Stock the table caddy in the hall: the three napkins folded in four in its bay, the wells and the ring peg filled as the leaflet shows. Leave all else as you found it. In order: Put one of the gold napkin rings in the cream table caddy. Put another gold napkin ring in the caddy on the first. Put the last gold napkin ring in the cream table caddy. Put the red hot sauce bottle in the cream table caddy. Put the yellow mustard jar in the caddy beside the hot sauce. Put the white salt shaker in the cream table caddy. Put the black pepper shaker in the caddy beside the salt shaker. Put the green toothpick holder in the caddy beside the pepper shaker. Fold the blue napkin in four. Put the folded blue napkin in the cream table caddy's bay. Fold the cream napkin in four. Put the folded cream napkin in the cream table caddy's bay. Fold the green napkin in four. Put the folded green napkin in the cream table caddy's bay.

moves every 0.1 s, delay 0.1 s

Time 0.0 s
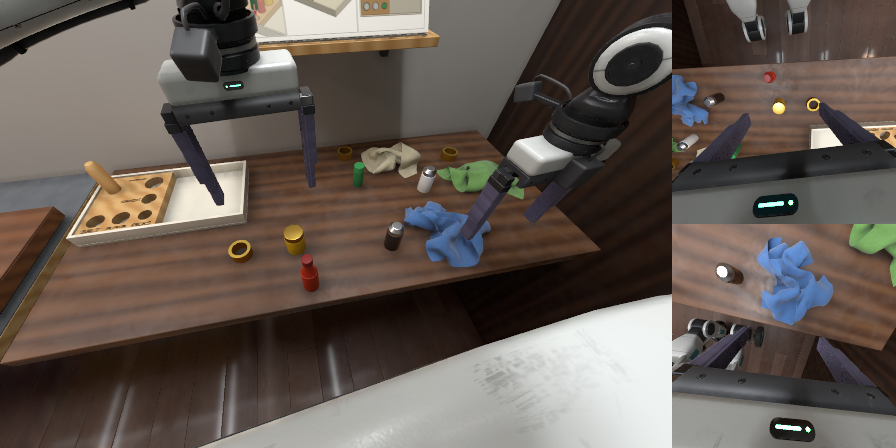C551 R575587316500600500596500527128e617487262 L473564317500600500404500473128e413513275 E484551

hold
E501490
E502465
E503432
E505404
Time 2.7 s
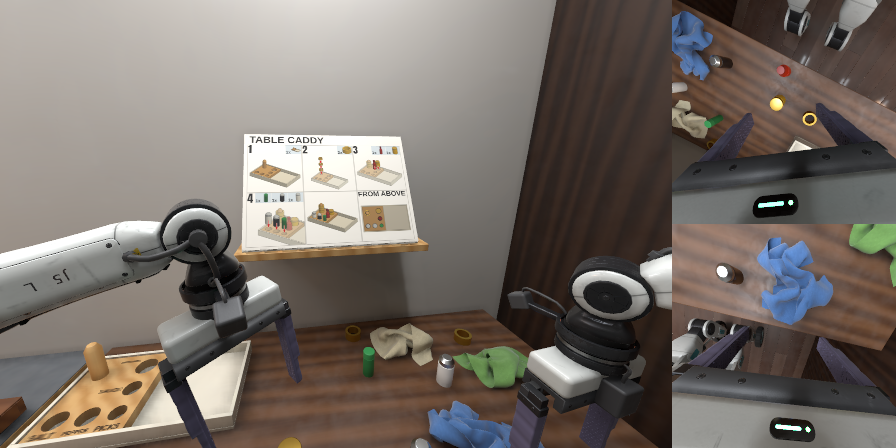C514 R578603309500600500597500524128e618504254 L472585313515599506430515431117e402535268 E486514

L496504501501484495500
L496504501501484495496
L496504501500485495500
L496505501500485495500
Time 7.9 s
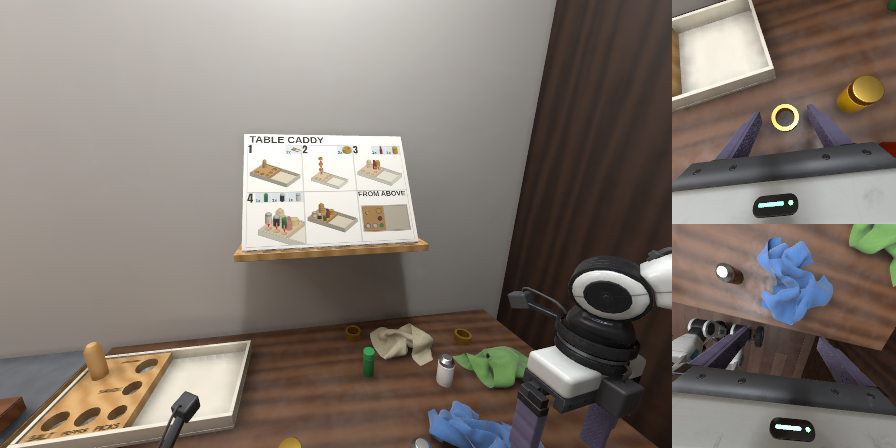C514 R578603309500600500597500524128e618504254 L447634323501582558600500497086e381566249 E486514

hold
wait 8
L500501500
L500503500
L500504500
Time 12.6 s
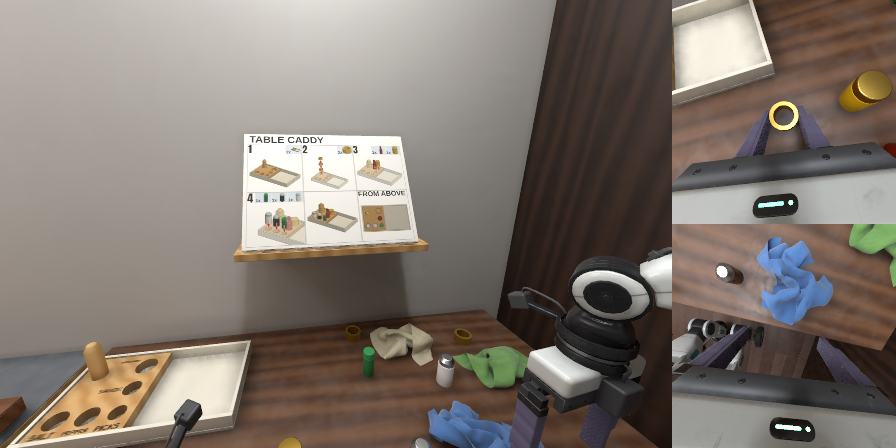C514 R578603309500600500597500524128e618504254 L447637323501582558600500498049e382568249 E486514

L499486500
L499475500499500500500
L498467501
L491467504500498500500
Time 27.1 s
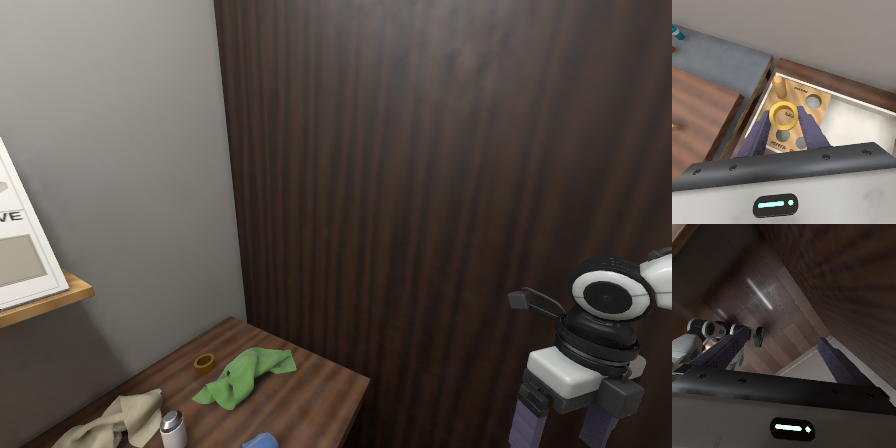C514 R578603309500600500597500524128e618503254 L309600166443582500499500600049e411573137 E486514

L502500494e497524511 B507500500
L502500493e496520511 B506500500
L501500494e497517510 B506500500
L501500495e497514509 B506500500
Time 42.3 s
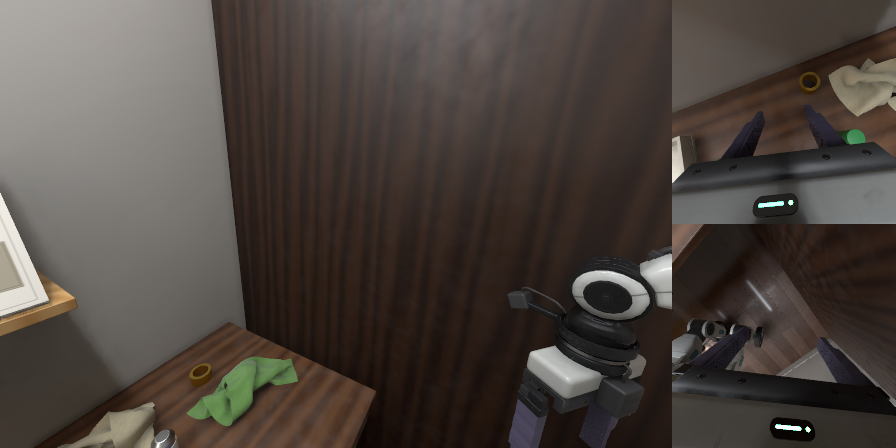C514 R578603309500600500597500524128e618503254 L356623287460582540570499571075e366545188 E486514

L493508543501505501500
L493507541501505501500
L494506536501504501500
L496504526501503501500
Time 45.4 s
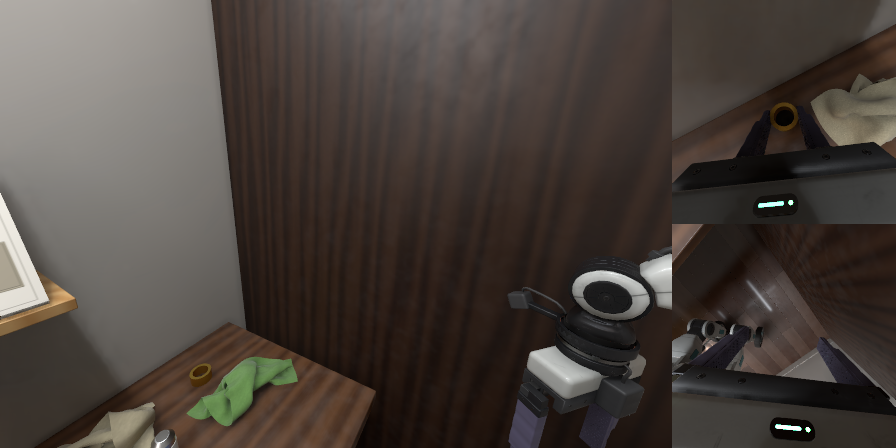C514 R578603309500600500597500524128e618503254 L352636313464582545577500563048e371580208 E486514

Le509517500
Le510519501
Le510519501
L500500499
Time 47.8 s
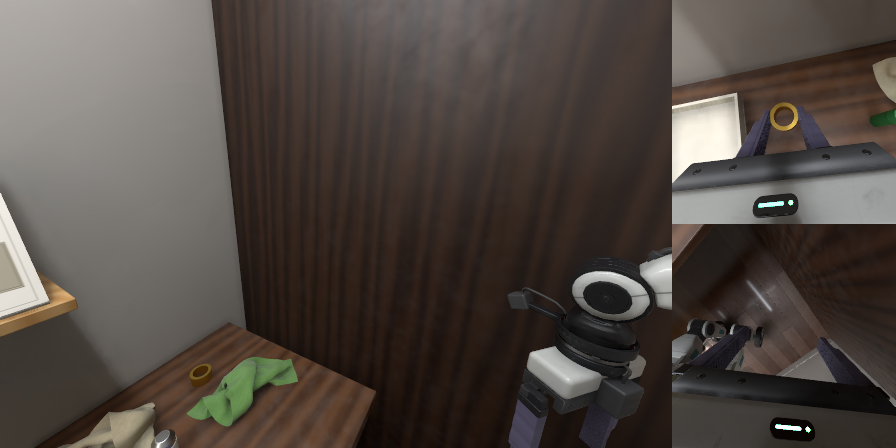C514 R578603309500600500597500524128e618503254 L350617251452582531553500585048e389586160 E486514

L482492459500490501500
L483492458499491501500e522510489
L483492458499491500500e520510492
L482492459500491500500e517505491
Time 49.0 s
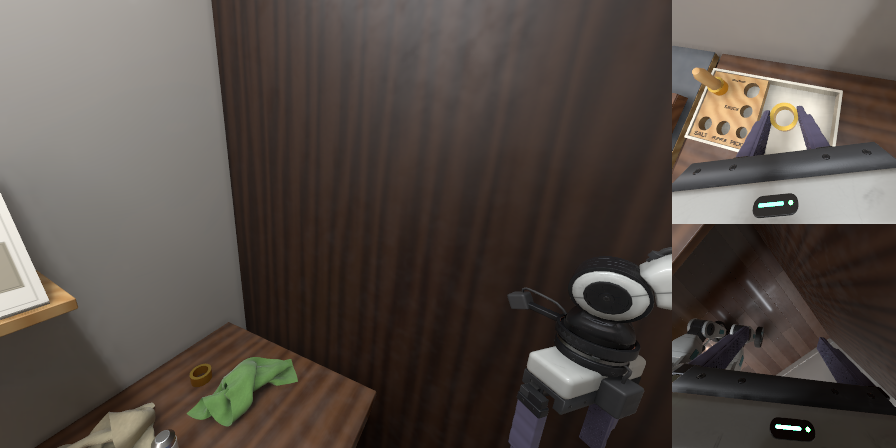C514 R578603309500600500597500524128e618503254 L327606196444582508514500599048e410591146 E486514

L475494464500491500500
L471496467500491500500
L468497469499492501500
L466498471499493501500
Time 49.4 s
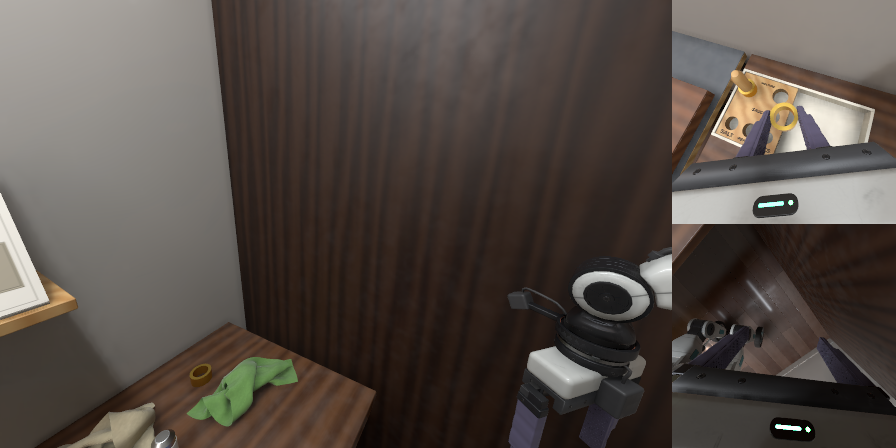C514 R578603309500600500597500524128e618503254 L314603178444583500500500600048e406587146 E486514

L465498472500492501500
L465498472499492501500
L465498472499492501500
L468500474499493501500
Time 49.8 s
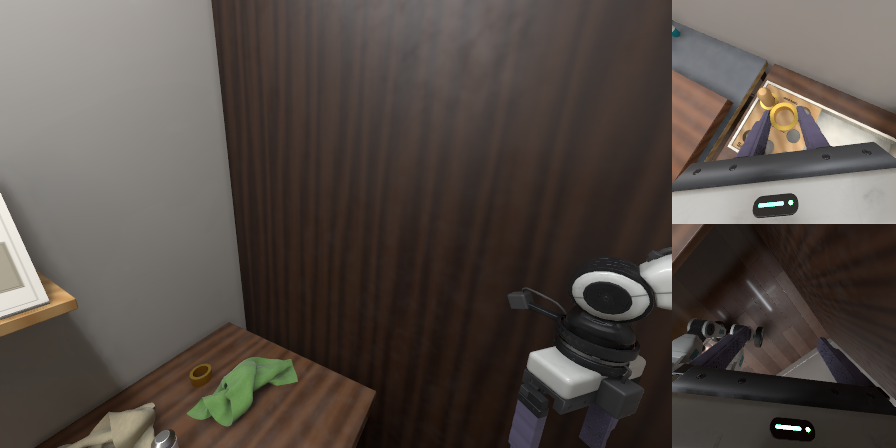C514 R578603309500600500597500524128e618503254 L300603167444583494489500599048e400583148 E486514

L472502477499494501500
L479504483500496501500
L488505491500497501500
L495503496
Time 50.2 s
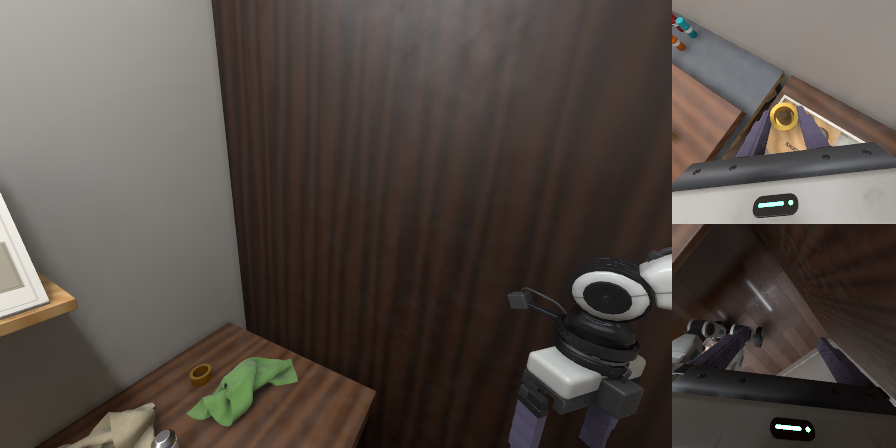C514 R578603309500600500597500524128e618503254 L288604157445583489481500598048e393578151 E486514

L498501499
hold
hold
hold
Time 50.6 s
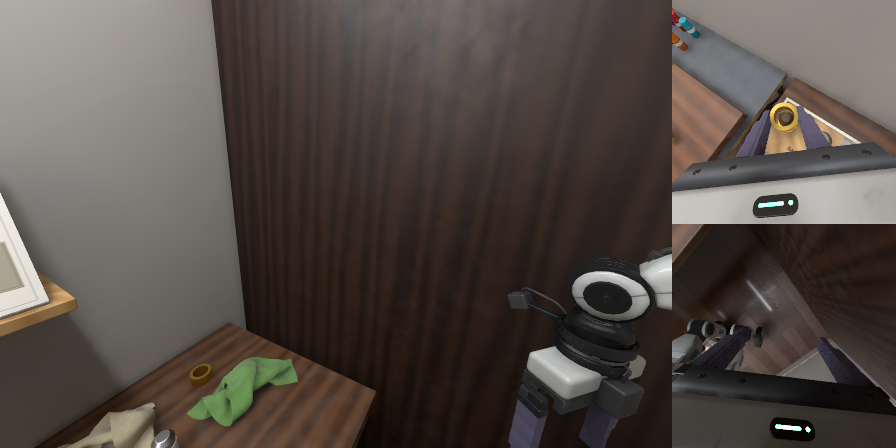C514 R578603309500600500597500524128e618503254 L287605156444582488479500598048e392578151 E486514

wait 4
L499502501
L499504501
L499504500500500501500
L499505500
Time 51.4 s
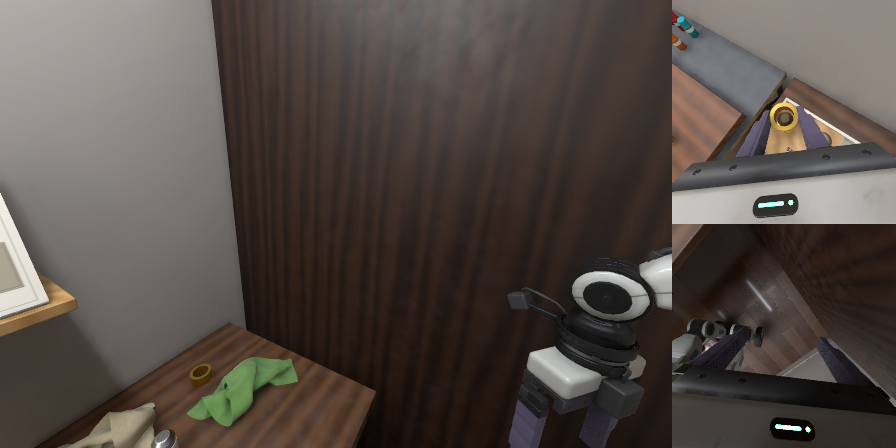C514 R578603309500600500597500524128e618503254 L286606156444582488479500598048e392579151 E486514

L499506500
L500506500
L500505500
L500505500
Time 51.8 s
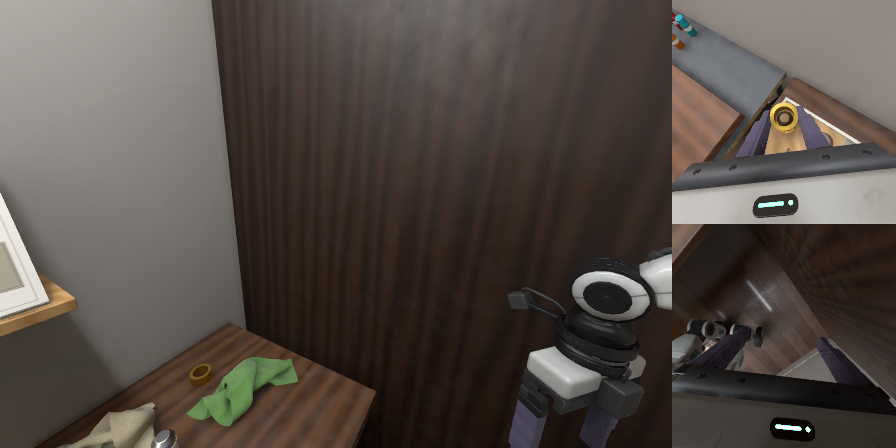C514 R578603309500600500597500524128e618503254 L286608156444582488479500598048e393580151 E486514

L501506500
L501506500
L500505500
L499505500
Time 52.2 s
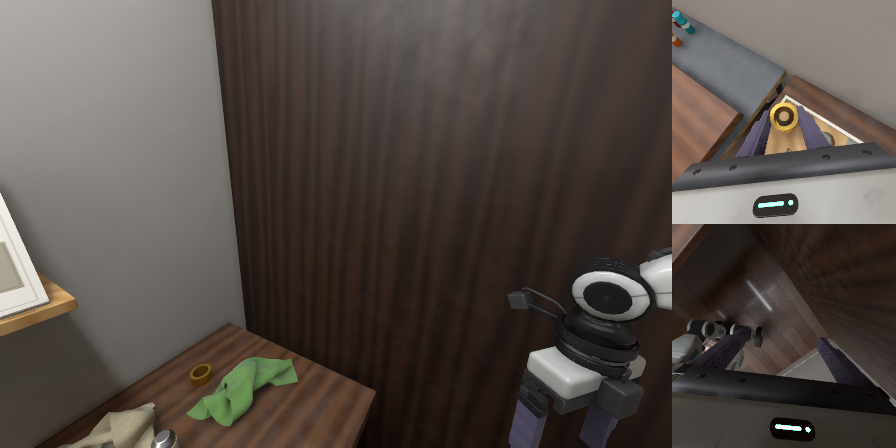C514 R578603309500600500597500524128e618503254 L286611156444582488479500598048e394581151 E486514

L500505500
L500505500
L500505500
L500505500
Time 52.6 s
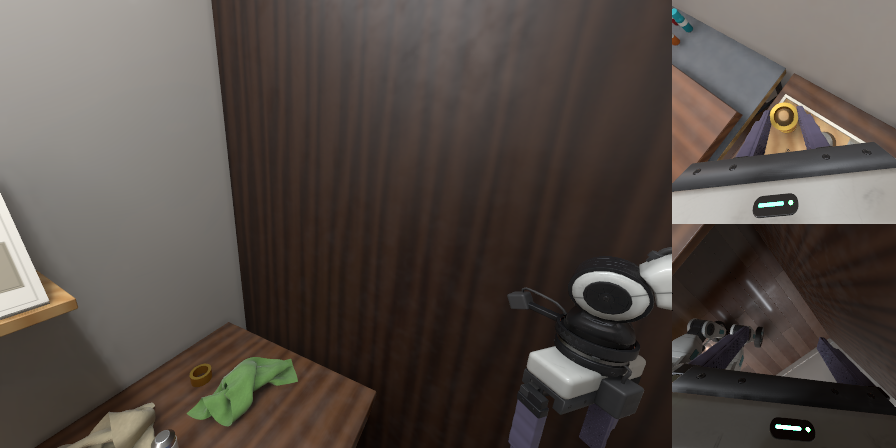C514 R578603309500600500597500524128e618503254 L286613156444582488479500598048e394582151 E486514

L500505500
L500506500
L501506500
L501505500
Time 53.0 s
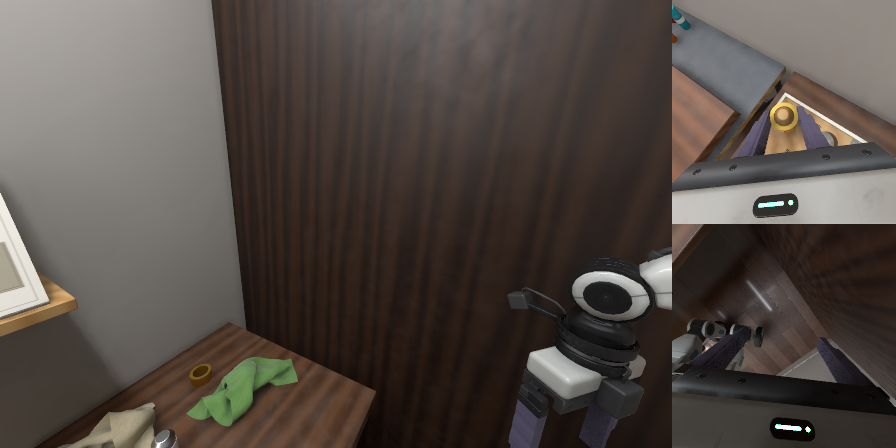C514 R578603309500600500597500524128e618503254 L286616156444582488479500598048e395582152 E486514

L500505500
L500505500
L500505500
L500505500
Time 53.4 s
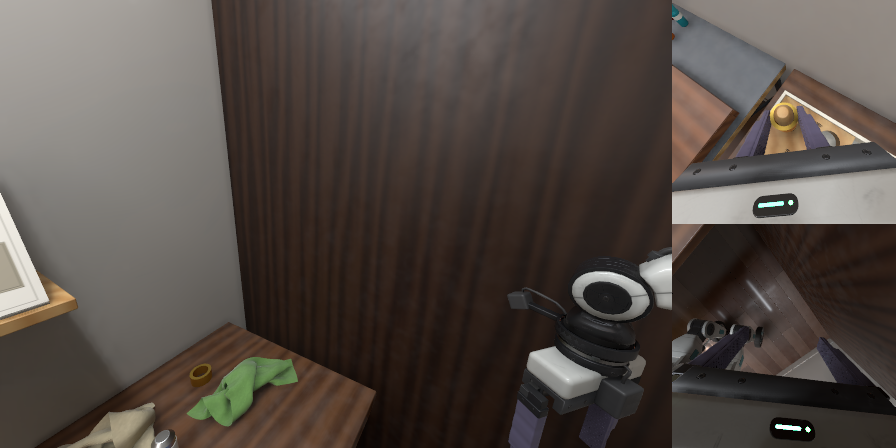C514 R578603309500600500597500524128e618503254 L286618156444582488479500598048e395583152 E486514

L500505500
L500505500
L500506500
L500506500
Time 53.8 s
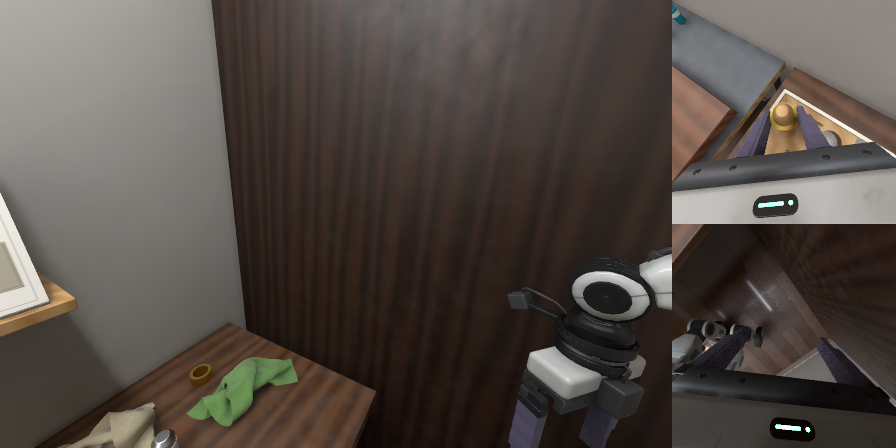C514 R578603309500600500597500524128e618503254 L286620156444582488479500598048e396584152 E486514

L500505500
L500505500
L501504500
L501505500
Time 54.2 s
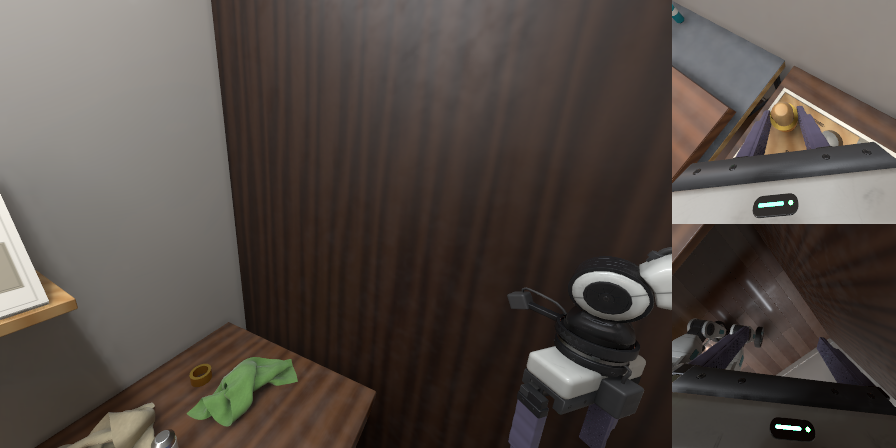C514 R578603309500600500597500524128e618503254 L286622156443581488479500598048e396585152 E486514

L499501500500500500500
L500501500
hold
hold
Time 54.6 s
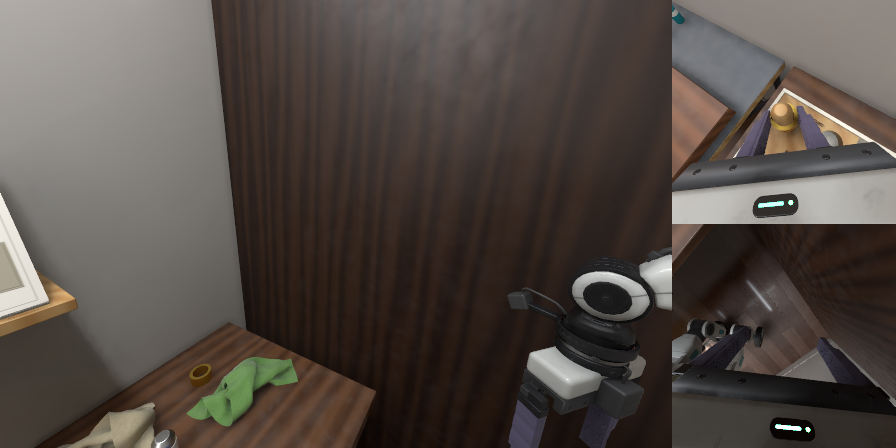C514 R578603309500600500597500524128e618503254 L286622156443581488480500598048e396585152 E486514

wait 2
L501501499500500499517
L501501499500500499524
L500501500500500499500
L500500500
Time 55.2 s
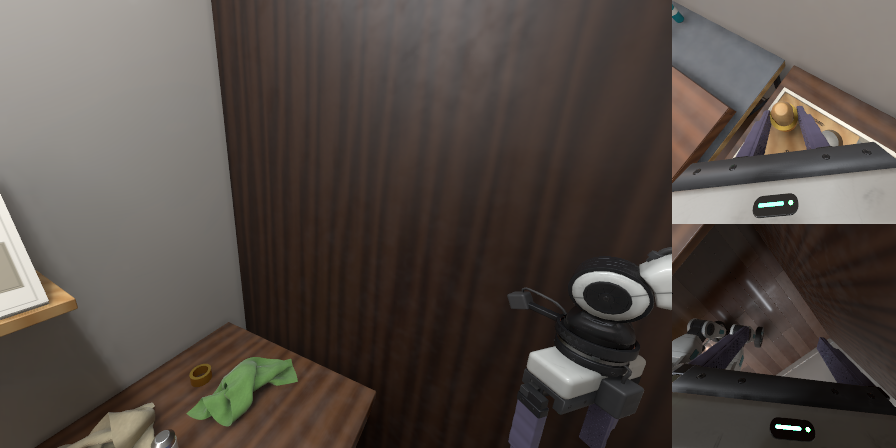C514 R578603309500600500597500524128e618503254 L286622156444582488480500598048e396585152 E486514

L500499500500500499500
hold
hold
hold
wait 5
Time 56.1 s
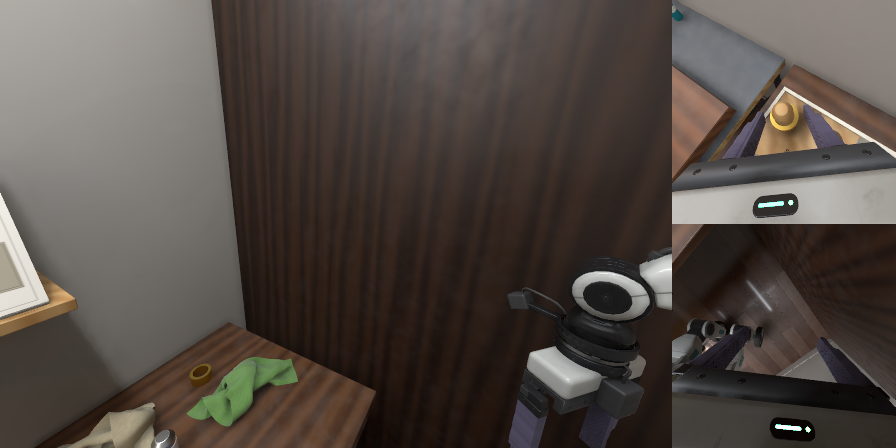C514 R578603309500600500597500524128e618503254 L286622156445582488479500598072e396584152 E486514

Le500504503
Le499511509
Le498515513
Le497515515
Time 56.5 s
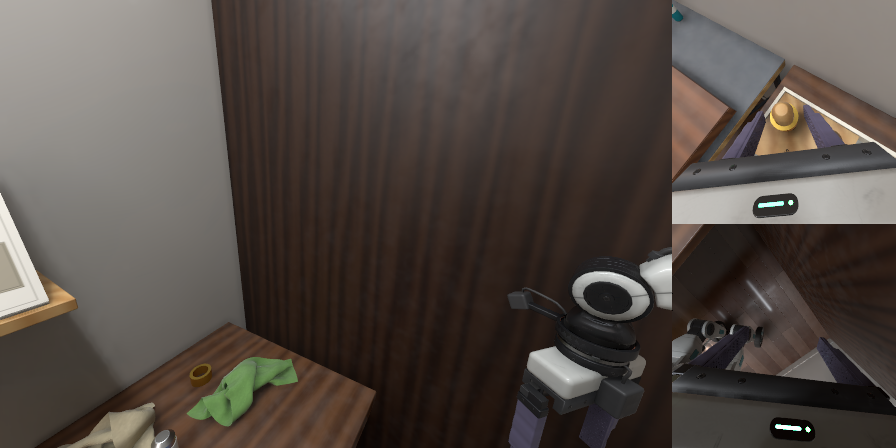C514 R578603309500600500597500524128e618503254 L286622156445582488480500598072e395586154 E486514

Le497514516
L501499500500500500500
L504494501
L509487502e506494489
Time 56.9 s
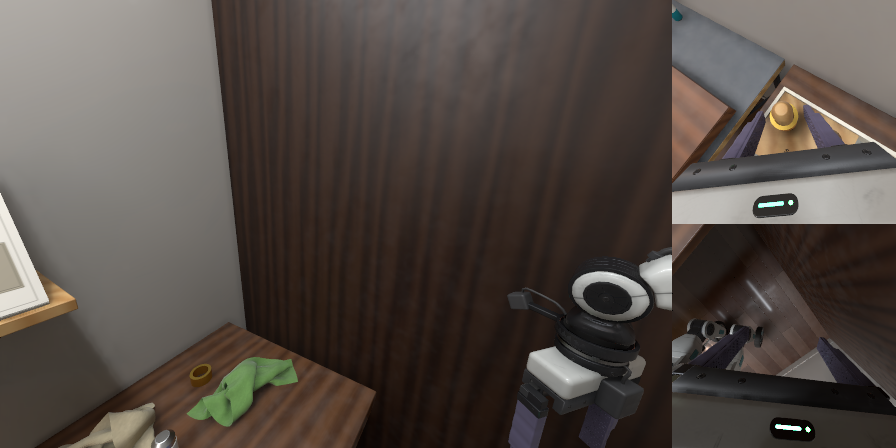C514 R578603309500600500597500524128e618503254 L287621156445582488480500598072e394592159 E486514

L515480505500501501500e510493484
L521477510500502501500
L526480516500504500500
L529485521501506500500
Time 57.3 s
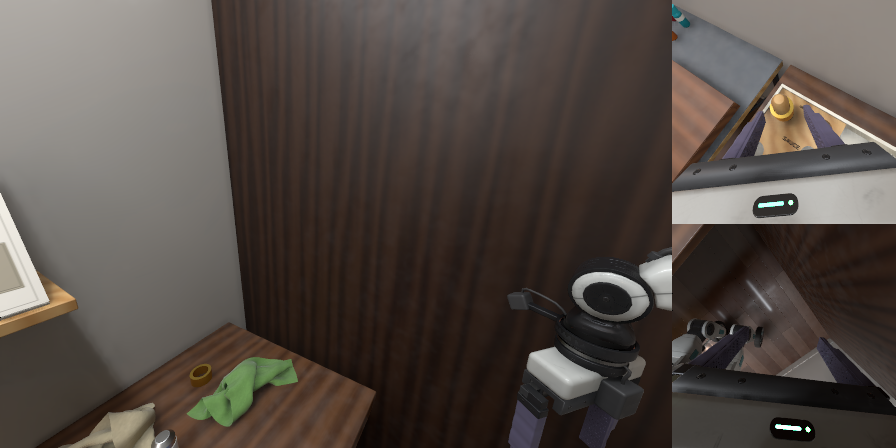C514 R578603309500600500597500524128e618503254 L294613159443582489482500598072e398590154 E486514

L531491525501507500500
L533495528500508499500
L534496529500509499500
L534496529500509499500
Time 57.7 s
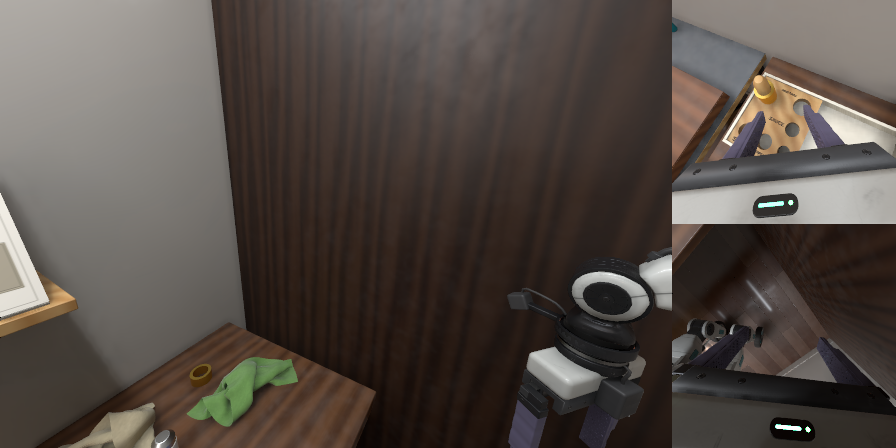C514 R578603309500600500597500524128e618503254 L309608171442581496493500600072e406594151 E486514

L533497530500509499500
L531497532501509499500
L528498535501509499500
L525500537500509499500
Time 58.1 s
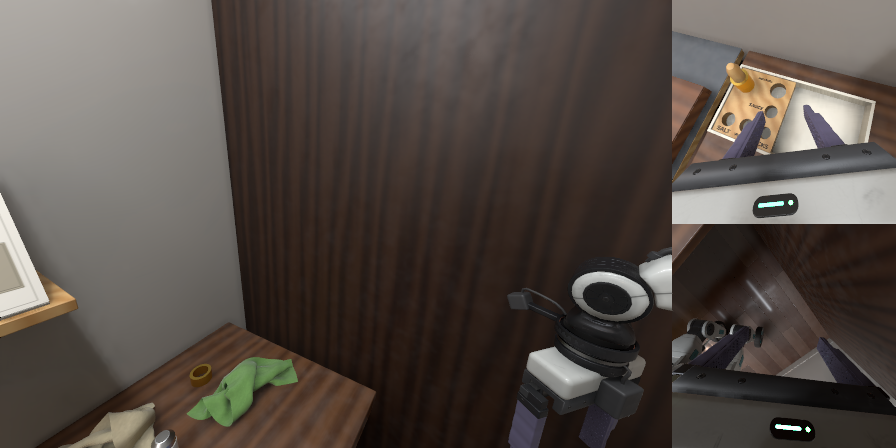C514 R578603309500600500597500524128e618503254 L323607184442581503506500600072e412597150 E486514

L522501539500509499500
L521501540501509499500e497494496
L520501541501509499500e495492495
L521502540500509500500
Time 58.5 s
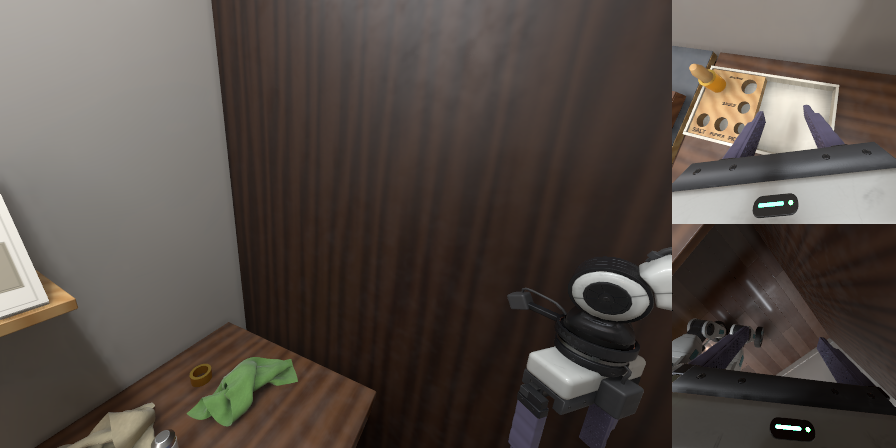C514 R578603309500600500597500524128e618503254 L334607203444582512521500598072e412597150 E486514

L520502540500509500500
L520501540501509499500
L521501540501509499500
L521501540500509500500
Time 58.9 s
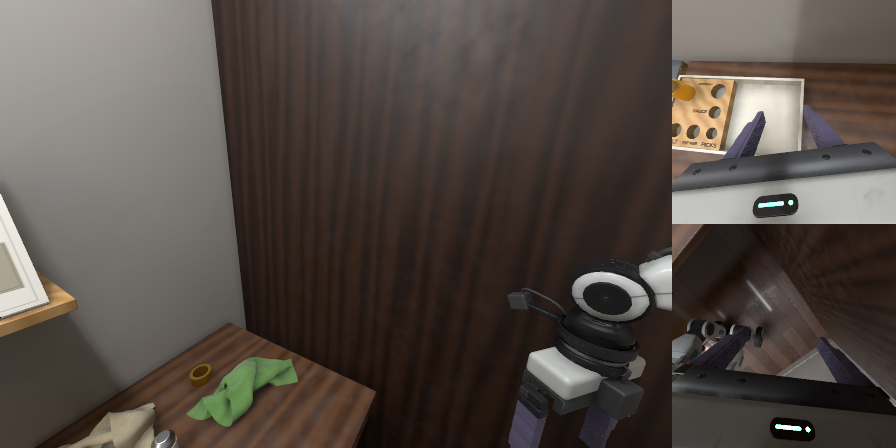C514 R578603309500600500597500524128e618503254 L342608219445582519532500595072e408597152 E486514

L520501540500509500500
L520501540501509499500
L521501540501509499500e479500519
L521501540500509500500
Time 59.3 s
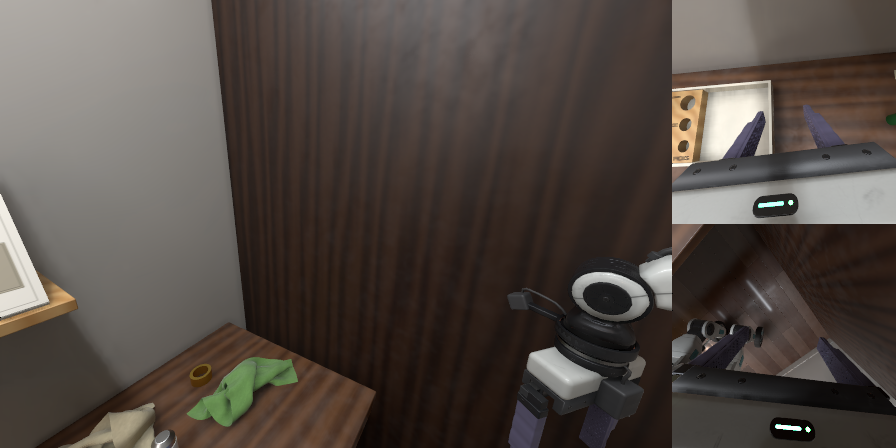C514 R578603309500600500597500524128e618503254 L351608236448582526544500590072e400595157 E486514

L520501540500509500500
L521501540501509499500
L521501540501509499500
L521500540500510500500
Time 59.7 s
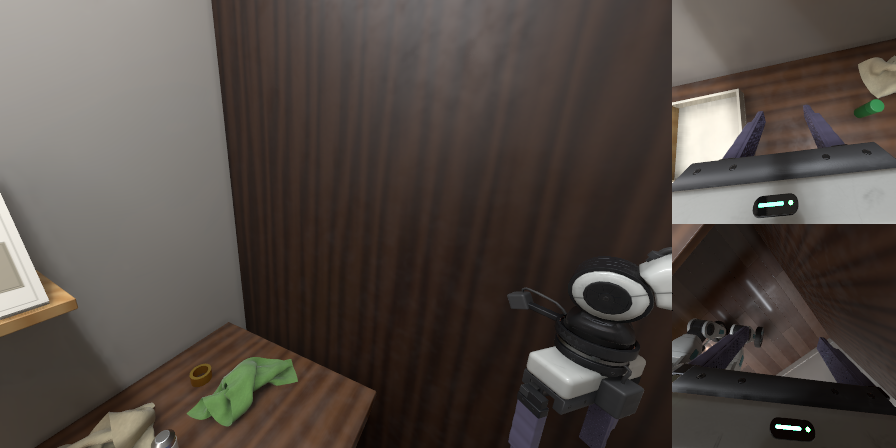C514 R578603309500600500597500524128e618503254 L361608254452582532556500583072e389592167 E486514

L521500540500510500500
L521501540501509499500
L521501541501509499500
L520501539501509499500e475461527
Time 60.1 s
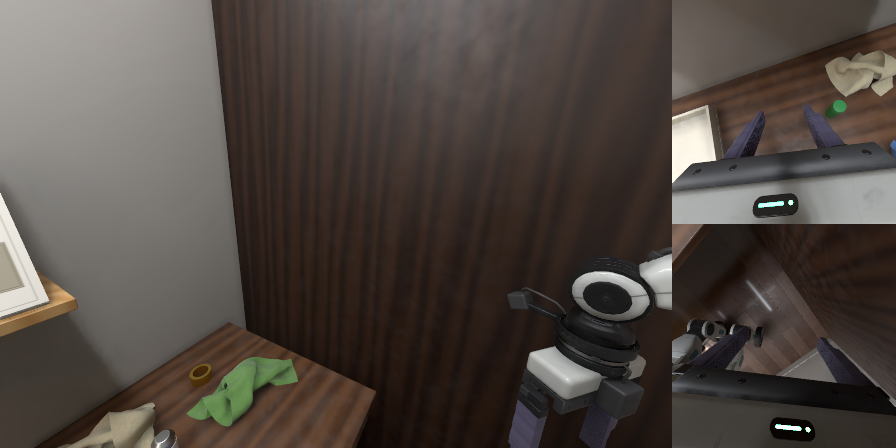C514 R578603309500600500597500524128e618503254 L371609274457582539568501573072e373578182 E486514

L516500532501507499500e481462524
L513500525501505499500e490481522
L512501524501505499500e498507523
L514502530501506499500e504528531
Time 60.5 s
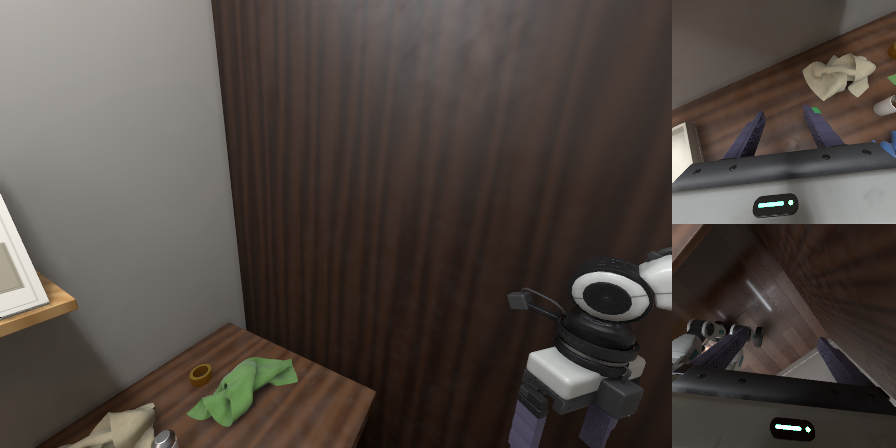C514 R578603309500600500597500524128e618503254 L376609284460582542573501568072e368568190 E486514

L518501538500508499500
L520500541500509500500
L520500541501508500500
L520501540501508500500
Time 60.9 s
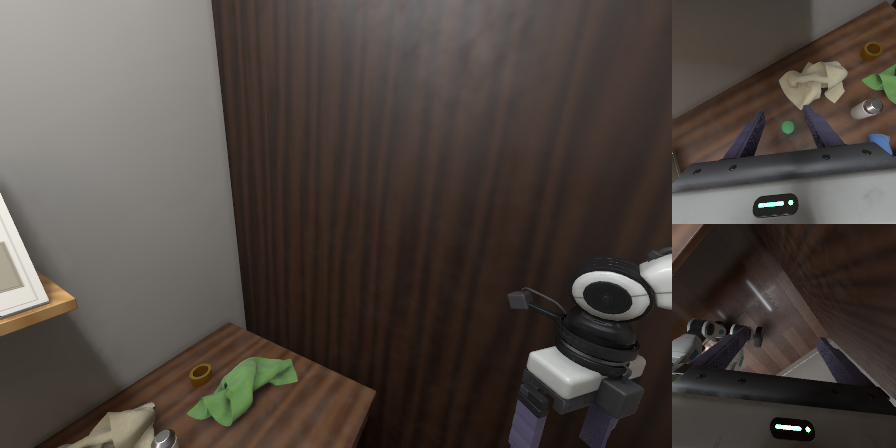C514 R578603309500600500597500524128e618503254 L384610301466582546581500559072e371581207 E486514

L520501540501508500500
L520501540501508500500
L519501540501508500500
L519501540501508500500
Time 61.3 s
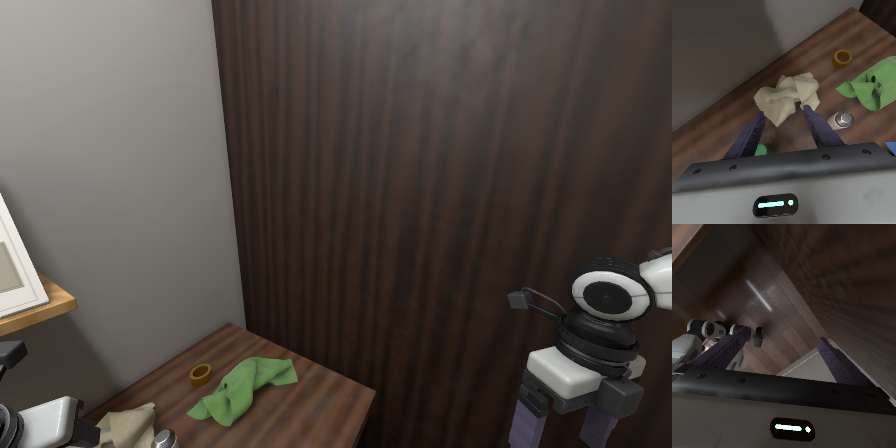C514 R578603309500600500597500524128e618503254 L393610319472582550587500549072e378587225 E486514

L519501540501509500500
L520501540501509500500
L519501540501508500500
L518502539501507499500
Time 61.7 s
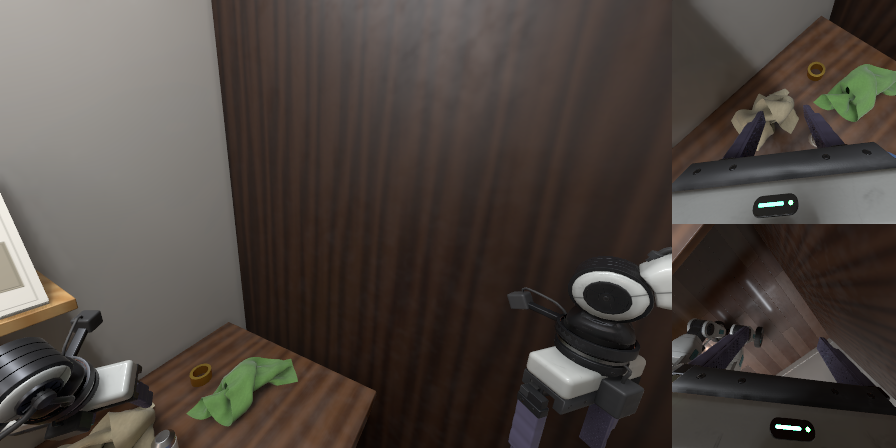C514 R578603309500600500597500524128e618503254 L403611339479582553593501536072e387588242 E486514

L517504539501507499500
L514508539501507500500
L510512539501506500500
L507516539501504500500
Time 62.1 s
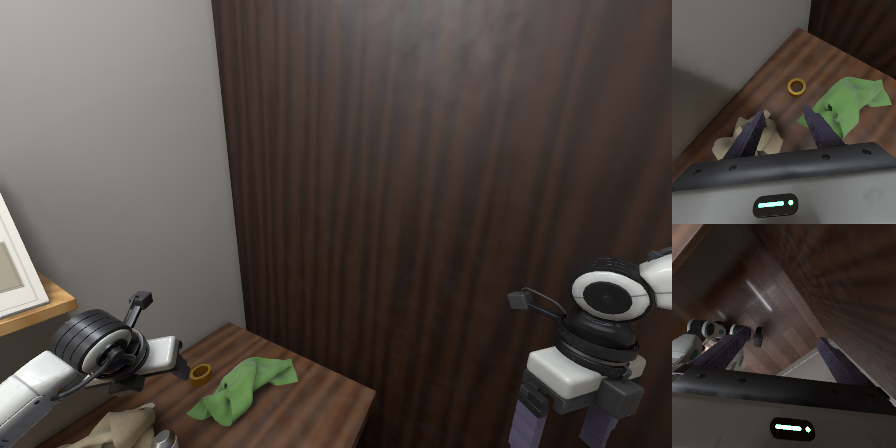C514 R578603309500600500597500524128e618503254 L409613354484582555596501527072e393586251 E486514

L505519539501504500500
L503519536501504499500
L502518533501503499500
L502514525501502500500
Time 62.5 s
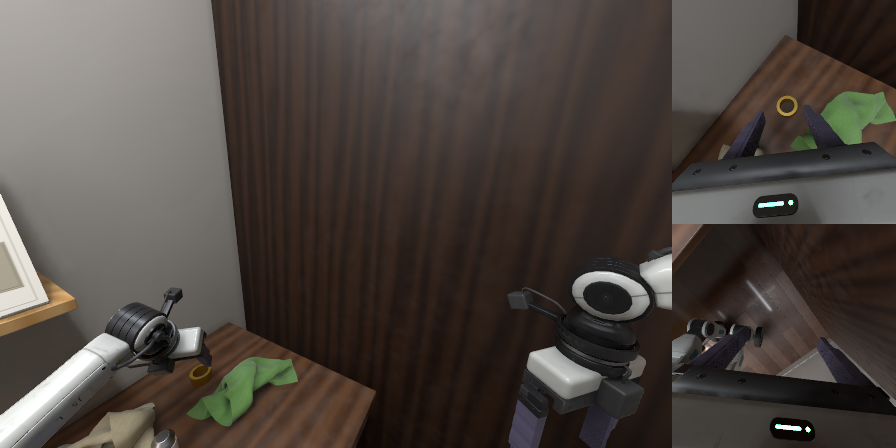C514 R578603309500600500597500524128e618503254 L412622372488582556598500521072e404582263 E486514

L501509517
L500505508
L499502503
hold
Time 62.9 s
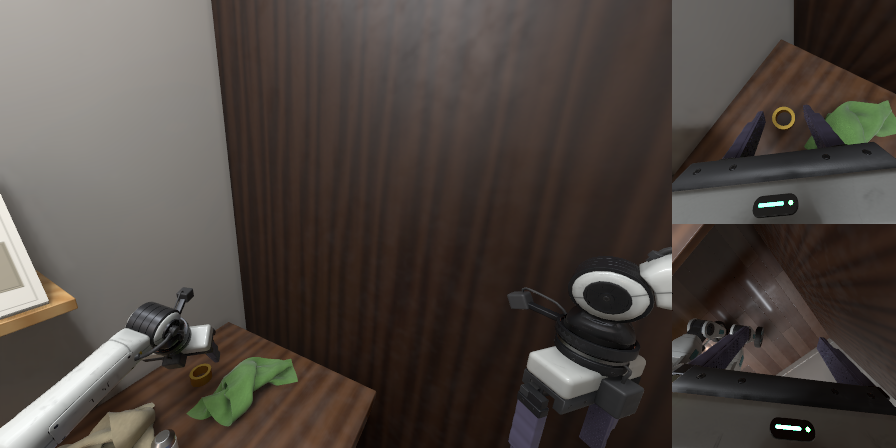C514 R578603309500600500597500524128e618503254 L413624377488582556598500520072e408581266 E486514

hold
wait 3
L500503500
L500506500
L499510501
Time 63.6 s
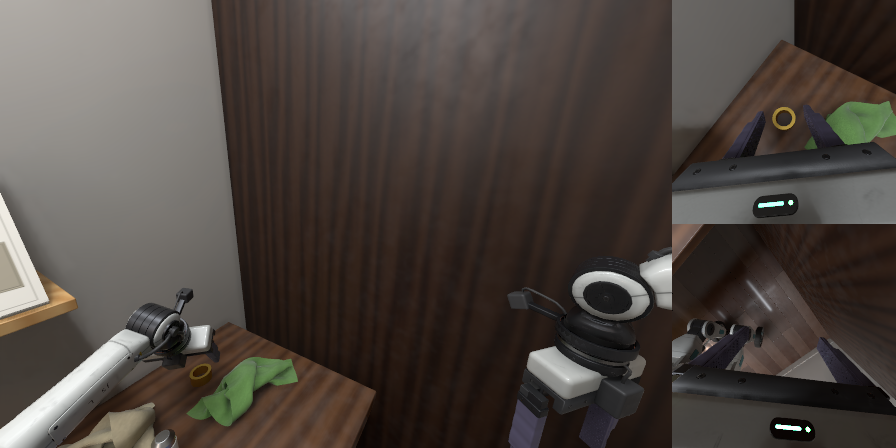C514 R578603309500600500597500524128e618503254 L412625377488582557598500520072e408581266 E486514

L498514501500500500497
L498517501
L498519502
L499517502500500500467
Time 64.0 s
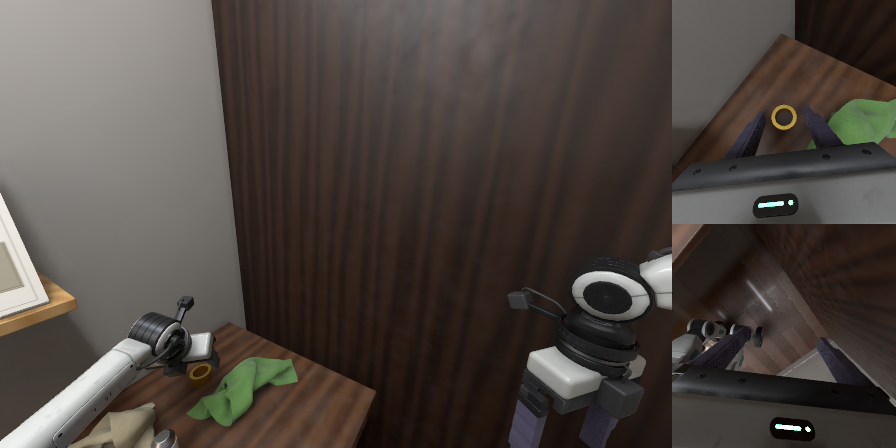C514 R578603309500600500597500524128e618503254 L412631378488582556598500520069e409583265 E486514

L499513501500500500461
L499508501
L499509500
L499510500499500499500
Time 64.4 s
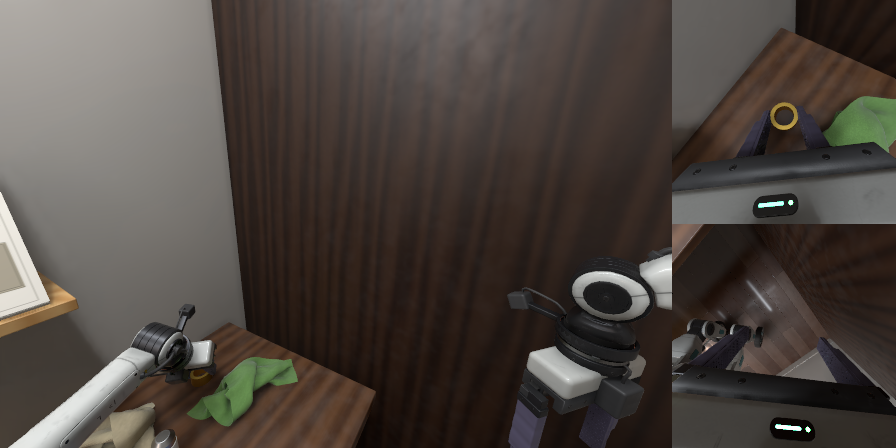C514 R578603309500600501597500524128e618503254 L411635379488581557598500520048e410584266 E486514

hold
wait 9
L499503499
L499496498498500499500
L498484494498499499500
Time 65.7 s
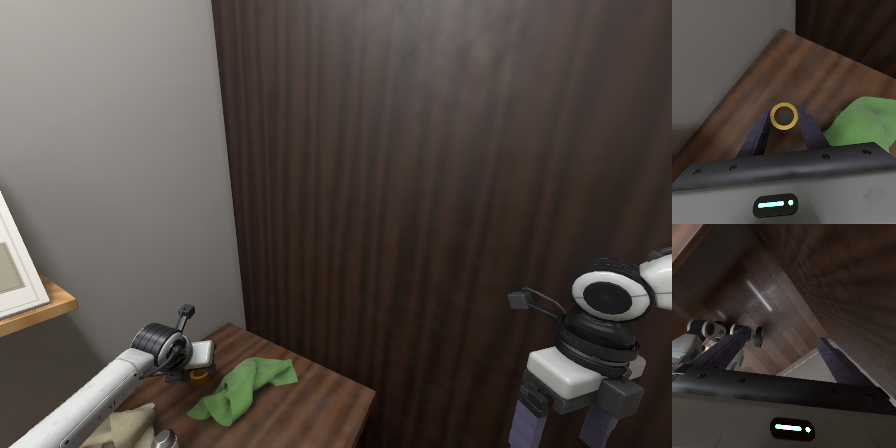C514 R578603309500600500597500524128e618503254 L411635379488581557598500520048e410584266 E486514

L498471489499499500500
L497470478499498500500
L497475470499497500500
L496479464499497500500
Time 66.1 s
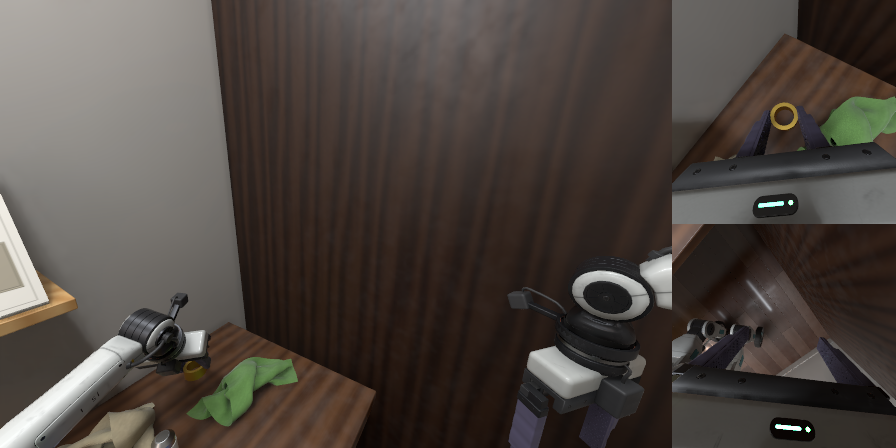C514 R578603309500600500597500524128e618503254 L410624371487582555597500522048e402583261 E486514

L496480461499496499500
L494482460499495499500
L492485460499495500500
L488490459499494500500
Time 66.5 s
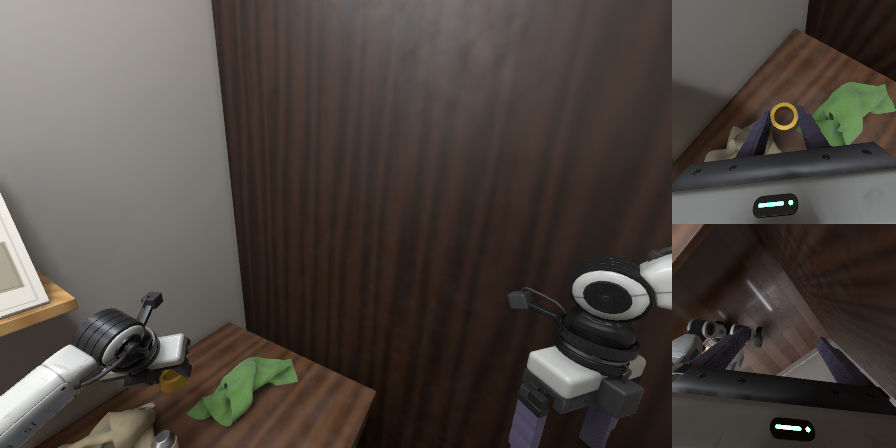C514 R578603309500600500597500524128e618503254 L408615354484582554596500529048e391585250 E486514

L484494459499493500500
L481497459499492500500
L480498458499492500500
L480499458499492500500
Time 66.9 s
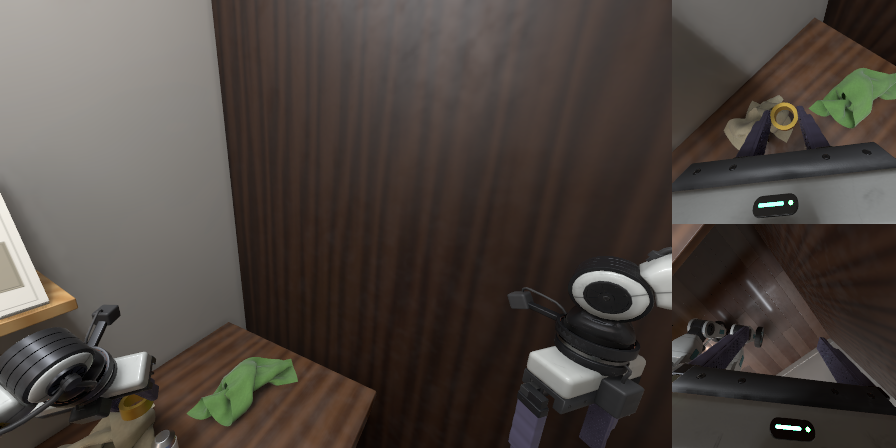C514 R578603309500600500597500524128e618503254 L402613339479582553593500537048e385586241 E486514

L480499459499491500500
L480499458499491500500
L480499458499492500500
L480498458499492500500
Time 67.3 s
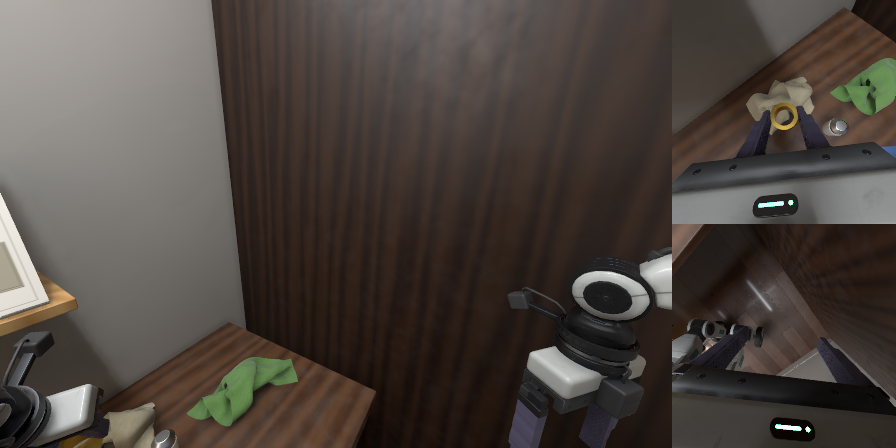C514 R578603309500600500597500524128e618503254 L392612318472583549587500550048e375584223 E486514

L480498458499491500500
L480499458499491500500
L480499459499492500500
L479498458500492500500
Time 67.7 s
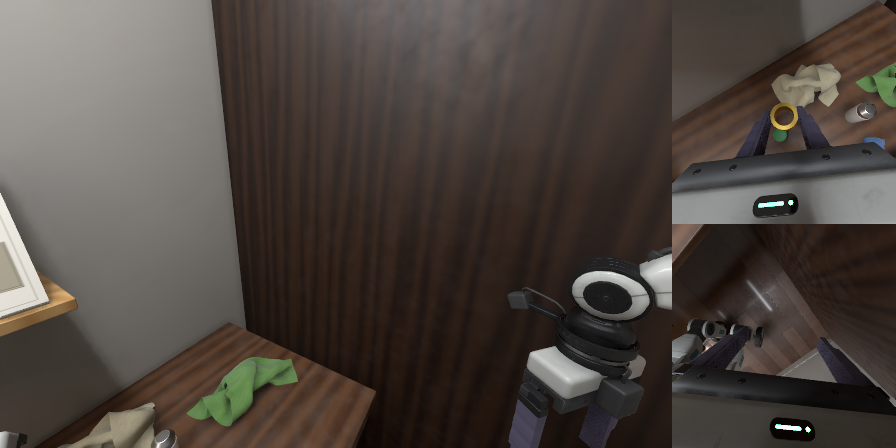C514 R578603309500600500597500524128e618503254 L384611302467583545580500559048e370579210 E486514

L480498459500492500500
L483498466499493500500
L487498473499495500500
L488499474499495500500e507423483
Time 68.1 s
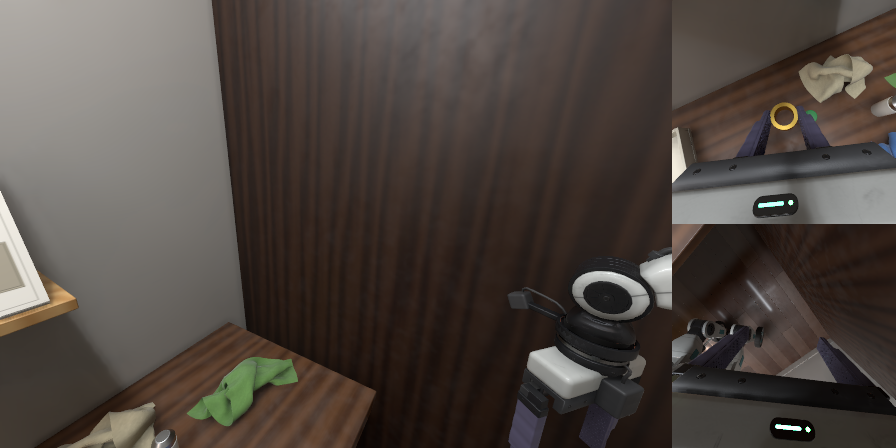C514 R578603309500600500597500524128e618503254 L375610285461582541573500568048e366556191 E486514

L486498469499494500500e514437480
L480496463500492500500e522441476
L477496459500491500500e526448474
L478496459499491500500
